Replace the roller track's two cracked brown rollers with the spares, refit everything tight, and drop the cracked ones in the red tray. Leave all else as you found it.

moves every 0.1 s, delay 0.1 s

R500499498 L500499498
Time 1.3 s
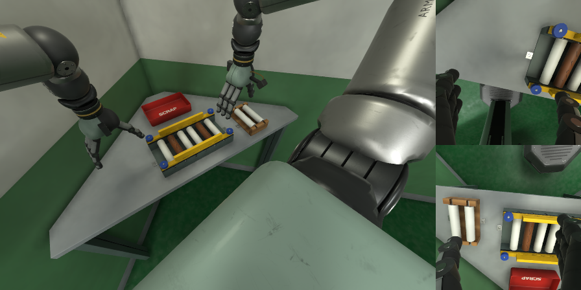C552 R518596370500600500427500431126t500425645i523574647m500574647r477574647e578499331 L420607328500600500573500568126t500576645i523426647m500426647r477426647e407514255 E456553

hold
R501499498500501500500
R503500498500502501500
R504500498500504502500
R506501498499505502500
R507502497499507502500
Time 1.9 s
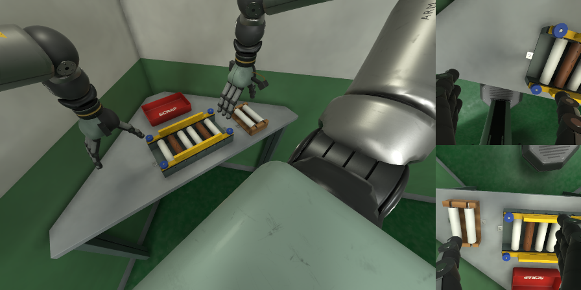C552 R520596370498600499424498435126t500425645i523574647m500574647r477574647e581501331 L420606328500600500573500568126t500576645i523426647m500426647r477426647e407514255 E456553

R507503496499508503500e511507498
R507504495498509504500e513509497
R507506494498510504500e515513498
R506508493497511505500e516516499
R505508492496512505500e516518499
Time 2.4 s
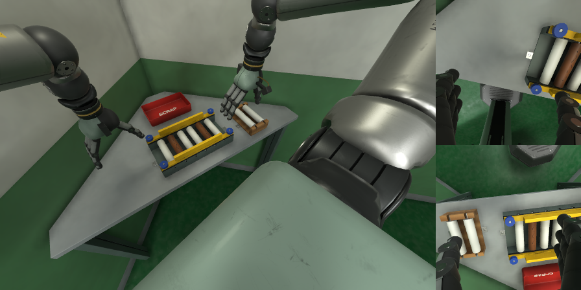C552 R523600368490599496414489450126t500425645i523574647m500574647r477574647e590508329 L420607328500600500573500568126t500576645i523426647m500426647r477426647e407514255 E456553

R503510490495512505500
R500512488495512506500
R496513486494512507500e516528501
R492514484493512507500e514531503
R488515482492511506500e511533505
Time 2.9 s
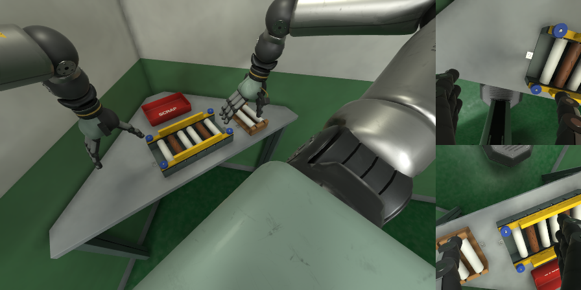C552 R522607362477597489407474473126t500425645i523574647m500574647r477574647e599521328 L420607328500600500573500568126t500576645i523426647m500426647r477426647e407514255 E456553

R484515481492510506500e508534506
R479514479491509506500e506536508
R474513477490508506500e501537511
R471512474490507505500e495537513
R467509472490506505500e493537514
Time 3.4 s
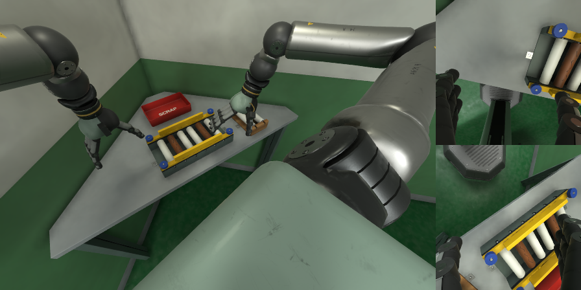C552 R509615351464590477408462494126t500425645i523574647m500574647r477574647e601540332 L420607328500600500573500568126t500576645i523426647m500426647r477426647e407514255 E456553

R465506471490504504500
R463504469491502503500
R462502468491501502500e478528519
R463499468492500501500e474523520
R465497466494499500500e471518520
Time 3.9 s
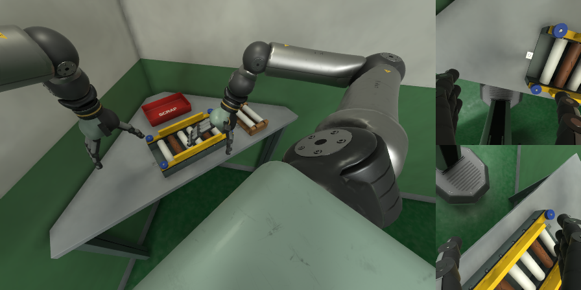C552 R489618335459584464410457505126t500425645i523574647m500574647r477574647e591555342 L420607328500600500573500568126t500576645i523426647m500426647r477426647e407514255 E456553

R468496465495498499500e469511520
R471495466496497497500e465506520
R474494467498496496500e463502519
R478494469499496495500e463497517
R482495471501497495500e463492516
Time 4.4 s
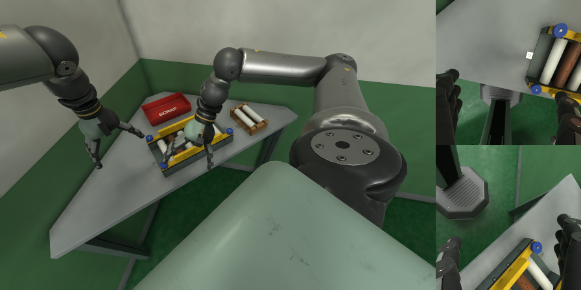C552 R474615317466584457407464502126t500425645i523574647m500574647r477574647e572558352 L420607328500600500573500568126t500576645i523426647m500426647r477426647e407514255 E456553

R486496474503497494500e463487514
R490496477504497493500e462483513
R493497480505498493500e465481510
R496498484506498493500e467478506
R499500488508499493500e469475504
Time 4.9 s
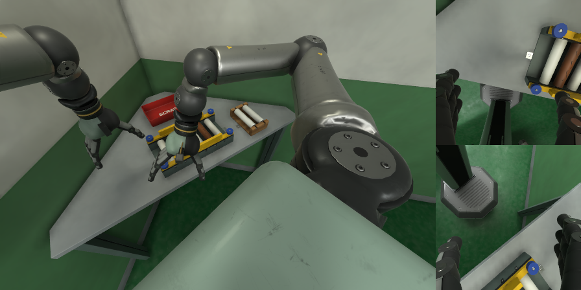C552 R469614306479590463403476495126t500425645i523574647m500574647r477574647e553548358 L421607328500600500573500568126t500576645i523426647m500426647r477426647e408514256 E456553

R501500492509500493500e471474502
R503500495509500493500e473474500
R504499499509501494500e477473497
R504499501509501494500e478474496
R505499503509501495500e482475495
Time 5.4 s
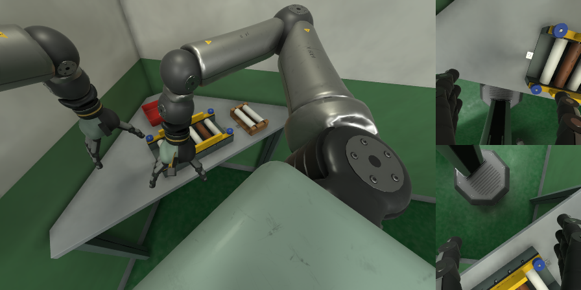C552 R471614305491597478401489494126t500425645i523574647m500574647r477574647e540534358 L421607328500600500573500568126t500576645i523426647m500426647r477426647e408514256 E456553

R505499504509502495500e482477494
R505499505509502496500e485478494
R505499505508502496500e487479494
R505498506507502497500e491482494
R504498505506502497500e491486495
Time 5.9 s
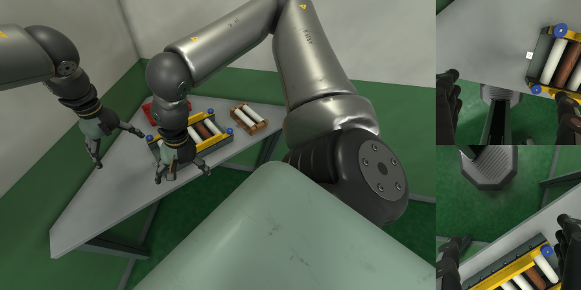C552 R473614309497600492400497496126t500425645i523574647m500574647r477574647e534524355 L421606328500600500573500568126t500576645i523426647m500426647r477426647e408514256 E456553

R504498504505502498500e494489496
R502498503503501499500e496492496
R502499501502500499500
hold
R500499499501500500500
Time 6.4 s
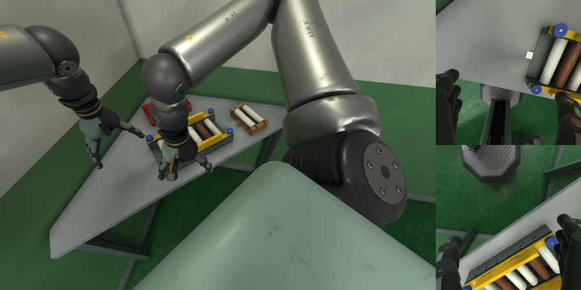C552 R475614311500600499400500498126t500425645i523574647m500574647r477574647e531518353 L421607328500600500573500568126t500576645i523426647m500426647r477426647e408514256 E456553

hold
R500499498
hold
B501498499
B505491496
B512480492
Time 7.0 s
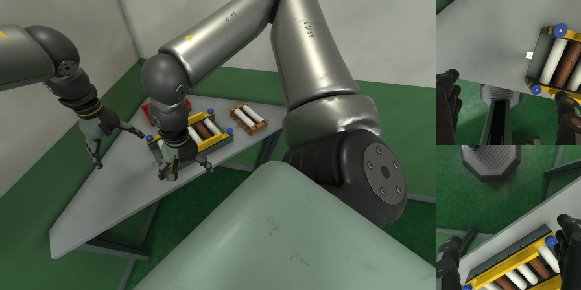C552 R475614312500600500400500498126t500425645i523574647m500574647r477574647e532518354 L421606328500600500573500568126t500576645i523426647m500426647r477426647e408514257 E456553

B518469487
B523460483
B527453480
B530447478
B530445477
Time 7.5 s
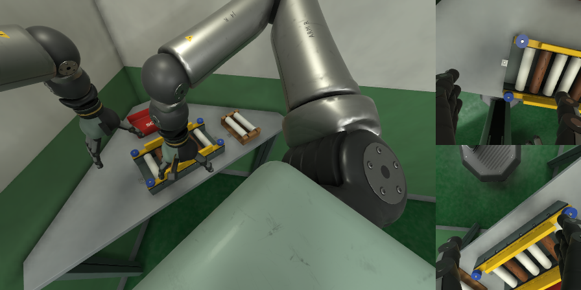C552 R475614312500600500400500498126t500425645i523574647m500574647r477574647e533518356 L421607328500600500573500568126t500576645i523426647m500426647r477426647e409514260 E456553

B531444477
B529448478
B527451479
B523459482
B519466486
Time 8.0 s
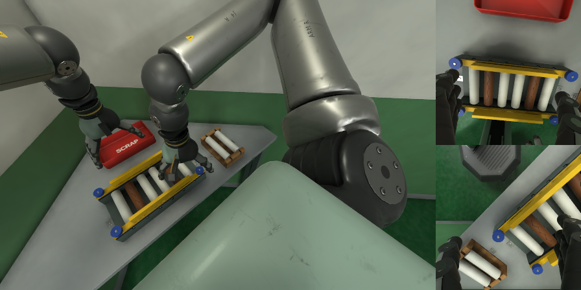C553 R475614311500600499400500498126t500425645i523574647m500574647r477574647e532517353 L421607327500600500573500568126t500576645i523426647m500426647r477426647e408514257 E456553

B514476490
B508487494
hold
hold
hold
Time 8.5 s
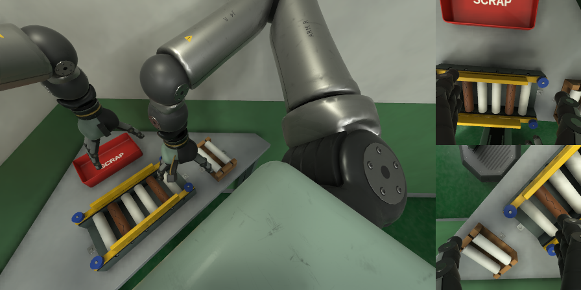C553 R475614310500600499400500498126t500425645i523574647m500574647r477574647e530517351 L420606327500600500573500568126t500576645i523426647m500426647r477426647e407514254 E456553

hold
hold
hold
hold
hold
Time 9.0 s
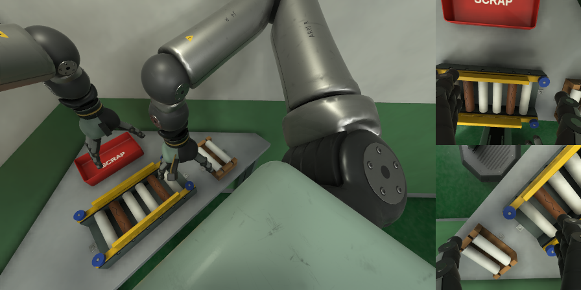C553 R475614311500600499400500498126t500425645i523574647m500574647r477574647e531518352 L421607328500600500573500568126t500576645i523426647m500426647r477426647e408514255 E456553

hold
R500499498 L500499498 E508501
E532505
E566510
E597515
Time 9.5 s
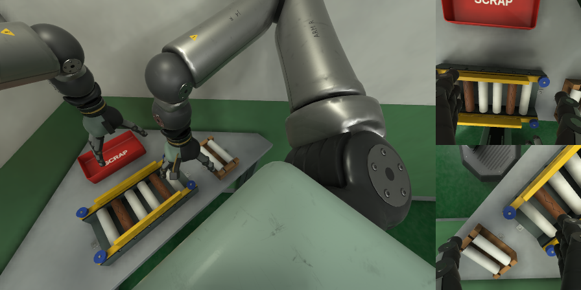C553 R481613313500600500400500505126t500425645i523574647m500574647r477574647e539517350 L428606334500600500578500563126t500576645i523426647m500426647r477426647e410514262 E461553

E616517
E618518
E601515
E568510
hold
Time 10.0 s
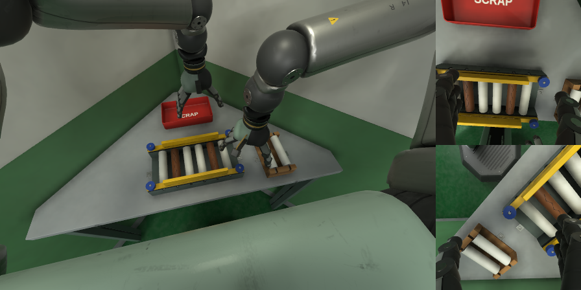C558 R529612311500600500419500558126t500425645i523574647m500574647r477574647e599516311 L496605357500600500599500511126t500576645i523426647m500426647r477426647e442512307 E493558

hold
hold
hold
hold
hold
R498504498500505500500 L492502491500505500500t500499500i500501500m500501500r500501500
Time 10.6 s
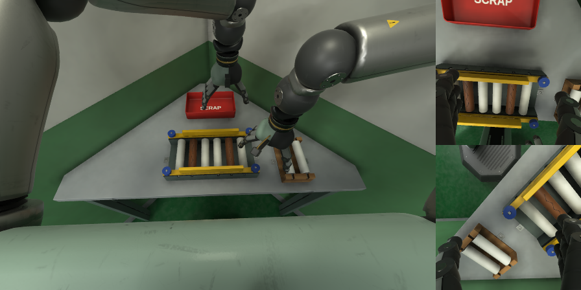C559 R536612309499600500424500565126t500425645i523574647m500574647r477574647e605516302 L506604357500600500600500503126t500576645i523426647m500426647r477426647e449512312 E498559

R496510497500511500500t500504500i500496500m500496500r500496500 L484504483500511500500t500496500i500504500m500504500r500504500
R495512497500513500500t500507500i500493500m500493500r500493500 L479505479500514500500t500492500i500508500m500508500r500508500
R495512497500513500500t500510500i500490500m500490500r500490500 L477506478500515499500t500490500i500510500m500510500r500510500
R496512497500513500500t500510500i500490500m500490500r500490500 L477507478500515500500t500489500i500510500m500510500r500510500
R497513497500512499500t500509500i500489500m500489500r500489500 L478506478500515500500t500491500i500510500m500510500r500510500
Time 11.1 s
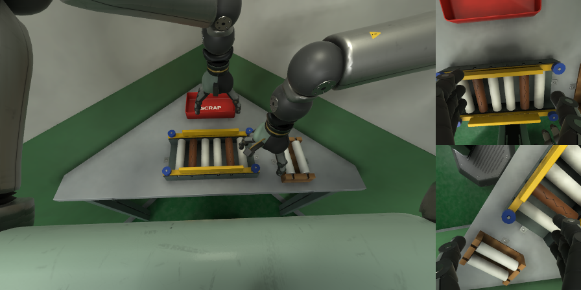C559 R535617308499600500436500577117t500431645i523566647m500566647r477566647e603519305 L499607349500600500599500484117t500568645i523434647m500434647r477434647e438510311 E498559

R498514497500509500500t500507499i500489499m500489499r500489499 L479506478500515500500t500493500i500510500m500510500r500510500
R498515498500506500500t500506499i500489499m500489499r500489499 L479506478500515500500t500494500i500511500m500511500r500511500
R499513498500503500500t500506500i500489500m500489500r500489500 L479507477500515500500t500494500i500511500m500511500r500511500
R499511498500502500500t500507499i500489500m500489500r500489500 L478507477500515500500t500493500i500511500m500511500r500511500
R499506499t500508499i500489500m500489500r500489500 L478506478500515500500t500492499i500511500m500511500r500511500
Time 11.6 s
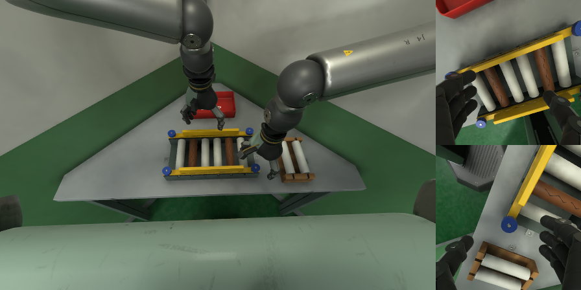C559 R534625307500600499449501586088t500443645i523548646m500548646r477548646e601525309 L486611337500600501589500454088t500557646i523451647m500451647r477451647e422508308 E498559

Rt500509500i500489500m500489500r500489500 L478506478500515500500t500491499i500512500m500512500r500512500
Rt500510500i500489500m500489500r500489500 L478506478500515500500t500491500i500512500m500512500r500512500
Rt500510500i500488500m500488500r500488500 L478507478500515500500t500490500i500512500m500512500r500512500
Rt500510500i500488500m500488500r500488500 L479507478500515500500t500490500i500512500m500512500r500512500
Rt500510500i500495500m500495500r500495500 L479506478500515500500t500490500i500505500m500505500r500505500
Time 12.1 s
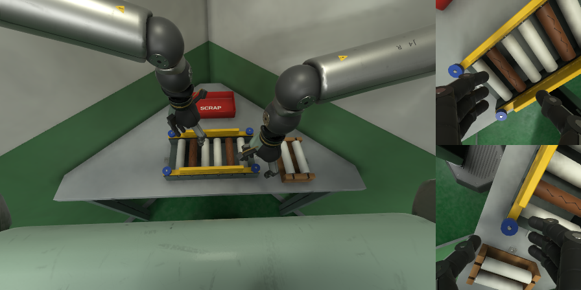C559 R534626307500600499449500586059t500455645i523532647m500532647r477532647e601526309 L475615326501600501572500431059t500545645i523468647m500468647r477468647e410507304 E498559

Rt500511500i500495500m500495500r500495500 L479506478500515501500t500490500i500505500m500505500r500505500e484499492
Rt500512500 L479506478500515501500t500489500e484498491
Rt500508500i500500501m500500501r500500501 L479506478500515500500t500488500e483499490
Rt500508498i500495499m500495499r500495499 L479507478500514500500t500492498i500505499m500505499r500505499e481502491
Rt500501500i500499500m500499500r500499500 L481508480500513500500t500499500i500501500m500501500r500501500
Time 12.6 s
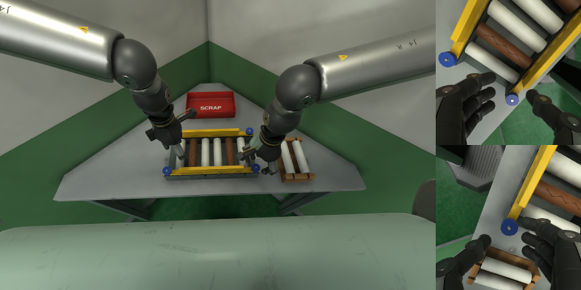C559 R534626308500600499449500586040t500469645i523526647m500526647r477526647e601526309 L463619314501600501550501413038t500531645i523475647m500475647r477475647e400507298 E498559

Rt500503500 L484510483499512500500t500498500
Rt500506499i500497499m500497499r500497499 L486511485499510500500t500498500i500498500m500498500r500498500
Rt500517495i500492498m500492498r500492498 L488511488500508500500e488512498
Rt500501500i500501500m500501500r500501500 L491510489500507501500e489516501
Re498497500 L493509491500506501500t500499500e491516502
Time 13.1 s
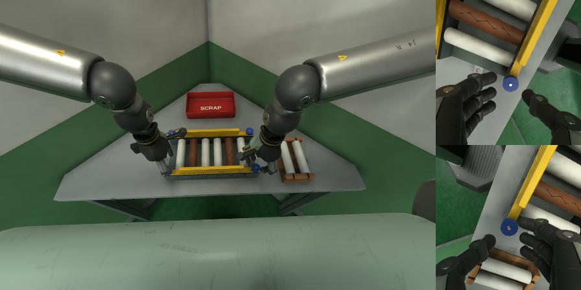C559 R534626308500600499449500586024t500479643i523520645m500520645r477520645e601526309 L455625306501600501532500405035t500527645i523475647m500475647r477475647e393513297 E498559

L496504495
hold
Rt500499501
L501500499
hold
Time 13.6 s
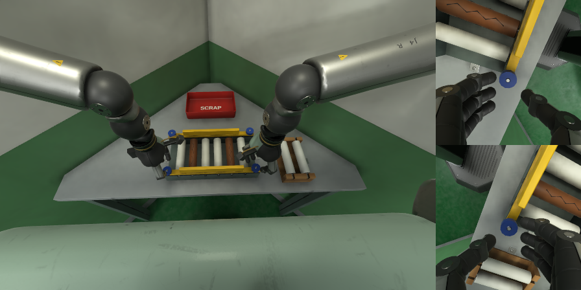C559 R534626308500600500449500586034t500473645i523525646m500525646r477525646e601525309 L454627305500600501528501404034t500527645i523475647m500475647r477475647e392514297 E498559

hold
L500499499
R500499498
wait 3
R501511501501500500500 L501505500500494500500
R501522502 L502512501500488500500
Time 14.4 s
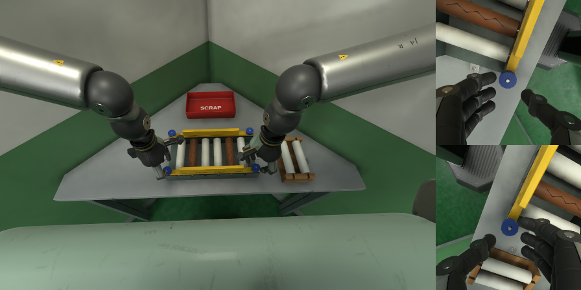C559 R534626308500600500449500586034t500474645i523525646m500525646r477525646e601526310 L454627305500600501529501404034t500527645i523475647m500475647r477475647e392515298 E498559

R501523501 L502516501500487500500e500519509
R500517501 L501516501500489500500e496524508
R500510499 L501514500e498520507
L500510499501498500500
R500499498 L500505498
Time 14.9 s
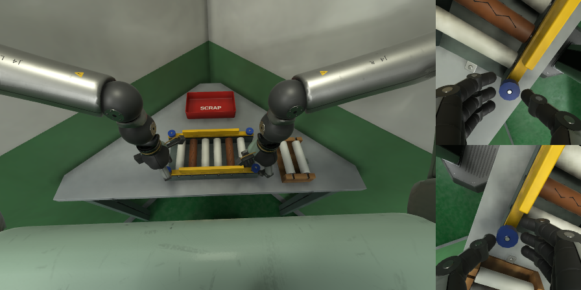C559 R534636308500600500449500586034t500474645i523525646m500525646r477525646e600532311 L454635305500600500546500411034t500527645i523475647m500475647r477475647e392524301 E498559

hold
hold
hold
hold
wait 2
L501498498
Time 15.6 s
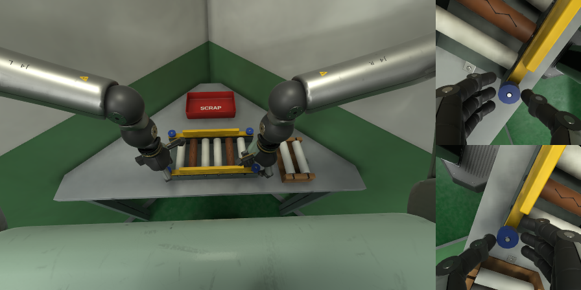C559 R534636308500600500449500586034t500474645i523525646m500525646r477525646e600532312 L454636305500600501546501411034t500527645i523475647m500475647r477475647e392525301 E498559

hold
hold
hold
R500501499t500504500i500497500m500497500r500497500 L500501499t500497500i500503500m500503500r500503500
R500502499t500507500i500494500m500494500r500494500 L500502499t500494500i500507500m500507500r500507500
Rt500510500i500491500m500491500r500491500 Lt500490500i500510500m500510500r500510500
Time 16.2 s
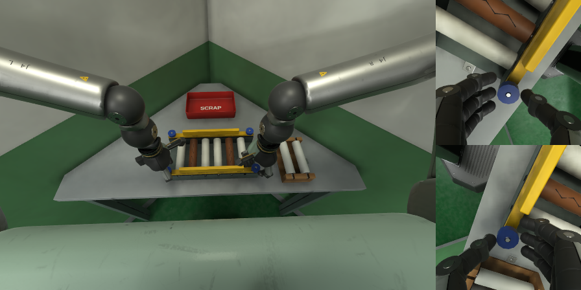C559 R534636308500600500449500586029t500476645i523522646m500522646r477522646e599532312 L455636305500600501546501411030t500525645i523477647m500477647r477477647e392525302 E498559

R501500498t500503499i500499500m500499500r500499500 L501500498t500497500i500501500m500501500r500501500
R501500498t500514494i500496498m500495498r500496498 Lt500487495i500505498m500507497r500505498
R501500498t500525488i500491496m500487495r500491496 L501500498t500476488i500510495m500514494r500510495
R501500498t500529484i500487495m500482493r500487495 L501500498t500471484i500514494m500519492r500514494
Rt500526486m500481493 L501499498t500474486i500510496m500520493r500510496
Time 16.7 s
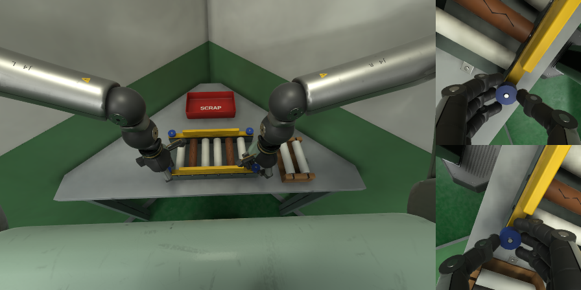C559 R535637307500600500449500586024t500483643i523511643m500524647r477511643e600532312 L455637305500600501546501411024t500517643i523490643m500476647r477490643e393525302 E498559

R500499500501498500500t500526487i500492498m500475492r500492498 L500499499500497500500t500474487i500507498m500525492r500508498
R499498501500494500500m500473491 L500499501500493499500t500476488m500527491r500504499
R499498501500487500500 L500498501500487499500i500503500m500529491
R499499501500481499500i500498499m500471490r500498499 L500498501500481499500t500476488i500502500m500530490r500503500
R499499502500473499500t500525487e498495501 L500499501499473500500i500502500r500502500
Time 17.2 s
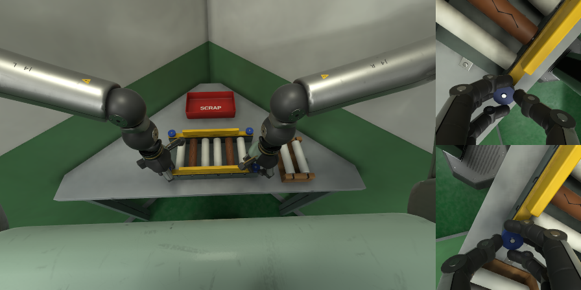C559 R535637307500600501435499576023t500485643i523504641m500526647r477504641e600532312 L455637305500600502561501421023t500515643i523497641m500474647r477497641e392526302 E498559

R499499502500464500500 L500499502499465500500
R499499502500454500500 L500499502500455499500e497502499
R499499502500446499500 L499499502500448499500t500474487i500501500m500532489r500502499
R498499502501441499500e494493502 L499499502500444499500
R497499502501440499500 L499499502500442499500
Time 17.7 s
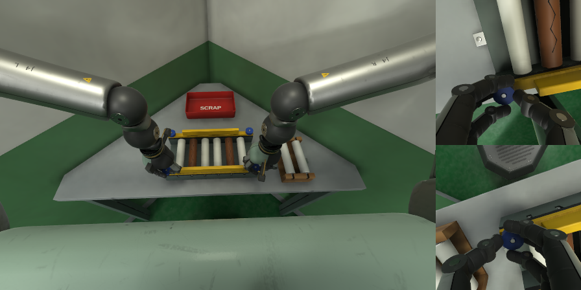C559 R535637308500600501400500499023t500485643i523503640m500526647r477503640e599530311 L456637305500600501600500493023t500515643i523499641m500474647r477499640e392528303 E498559

R497499502500442499500 L498499501500443499500
R497499501500440499500e494494501 L497500500500442499500t500476488i500501500e496504498
R496499500501440499500 L497500500500443499500t500477488r500500501
R496499499501440499500e493493502 L497499499500443499500t500478489i500500501m500532489r500499501
R496499499501440499500e494492502 L497500498500444499500t500479489m500531489
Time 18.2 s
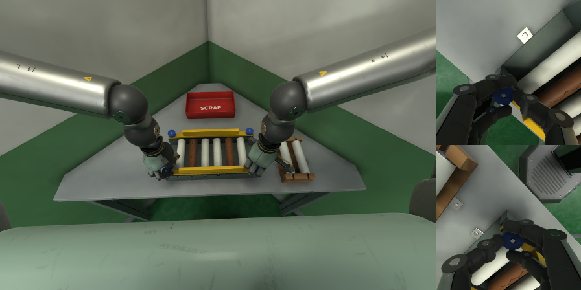C559 R535637309500600500454500411023t500485643i523503640m500526647r477503640e598527311 L455636306500600501555500584023t500515644i523499641m500474647r477499641e390530302 E498559

R496499498501441499500e493494503 L498500498501444499500t500480491i500498501m500530490r500498501
R497499498501441499500t500524488i500499500m500470489r500499500e493496503 L498500497501444499500t500481491
R497499497500441500500 L499500497500445499500t500482491i500498500m500529490r500498501
R498499497501441500500e494493500 L499500497500444499500t500482492m500528491r500498501
R498499496501440500500 L500500497501443499500t500482492e496504498
